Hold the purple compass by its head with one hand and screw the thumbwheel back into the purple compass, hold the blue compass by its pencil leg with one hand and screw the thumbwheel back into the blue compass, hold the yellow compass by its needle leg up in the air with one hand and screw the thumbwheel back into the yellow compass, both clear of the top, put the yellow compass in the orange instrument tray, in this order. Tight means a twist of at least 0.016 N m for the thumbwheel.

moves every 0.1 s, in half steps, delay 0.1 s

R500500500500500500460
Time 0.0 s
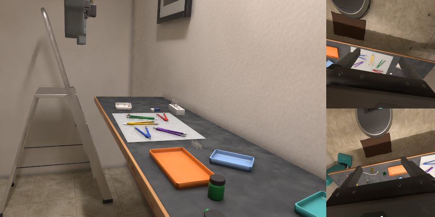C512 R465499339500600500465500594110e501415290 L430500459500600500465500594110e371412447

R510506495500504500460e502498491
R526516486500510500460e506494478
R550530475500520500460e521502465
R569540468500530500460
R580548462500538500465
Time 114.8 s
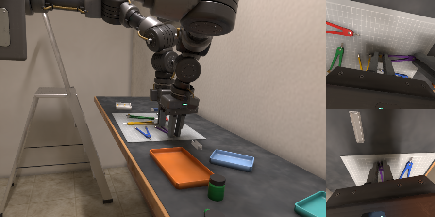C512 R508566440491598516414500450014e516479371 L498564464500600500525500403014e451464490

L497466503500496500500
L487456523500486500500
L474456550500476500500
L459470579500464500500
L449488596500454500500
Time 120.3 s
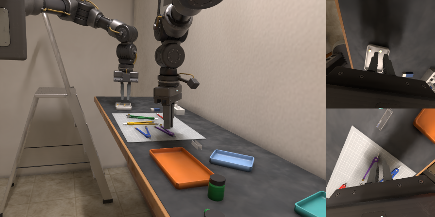C512 R503559440508600498468501405012e513464388 L455558543500600499598500519014e401463553

R484496497497424470500
R484492499503424470500
R483492498504424471500
R483492498508422473500
R483492498513424474500
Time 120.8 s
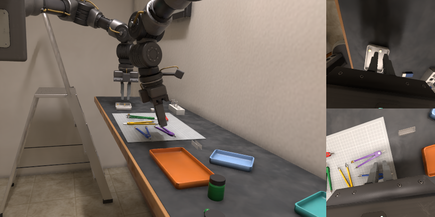C512 R499557439530595512535500406012e511458393 L455558543500600499598500519014e401463553

R481494497516424476500
R481494497519424479500
R483494498520428483500
R483494498520434486500
R486494498521438489500
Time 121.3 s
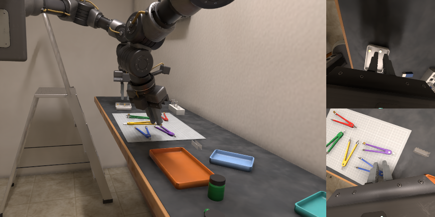C512 R495555439528585545584500446012e517465374 L455558543500600499598500519014e401463553

R484492499524438492500
R484490499524438494500
R484490499525438496500
R483490501525442499500
R486492501521454500500
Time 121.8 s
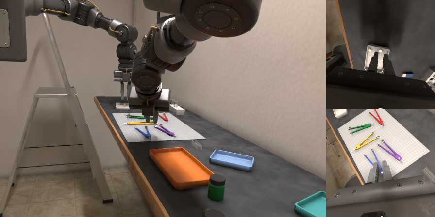C512 R490554438503573568600500496012e516480339 L455558543500600499598500519014e401463553

R492494500514468502500
R494496500507482501500
hold
R497500500501498501500
R500500500
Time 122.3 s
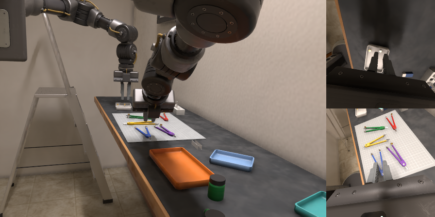C512 R489553438488567573599499516012e514482331 L455558543500600499598500519014e401463553

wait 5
R501500499
hold
hold
hold
R498506509e504498514 L499506499
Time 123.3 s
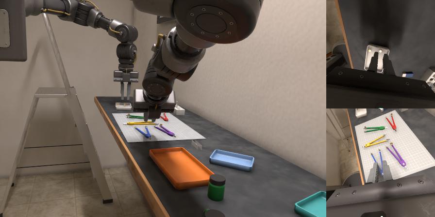C512 R489553438488567574599500516012e514483331 L455558543500600499598500519014e401463553

R497512521 L500514497
R495522536 L500524497501500501500
R494528543500498500500 L500528500
R495532539 L500524500
R497530527 L500520500
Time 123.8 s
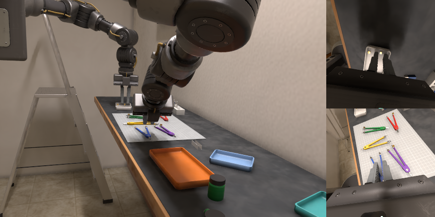C512 R488557445487567574599500517012e515485338 L455563543499600500598501519014e402466553

R498530511 L500516500
R499524504499500499500 L500512500
R499522499
R500516500
L499502499
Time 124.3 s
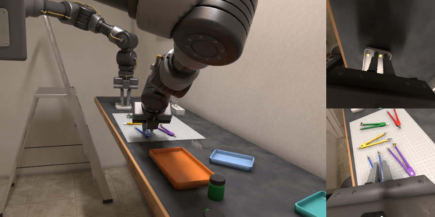C512 R487564448487567573598500517012e514490342 L455566543500600500598500519014e403468553

hold
hold
L500496500
R500500500 L500492500
L500492500
hold
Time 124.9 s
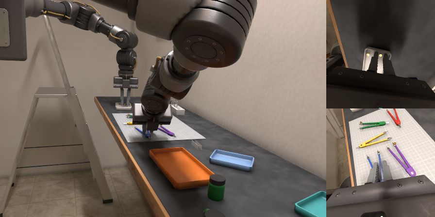C512 R487564448487567573598500517012e514491342 L455565543500600500598500519014e402468553

hold
hold
R500500500500500500488 L500498500500500500485
hold
hold
L500500500
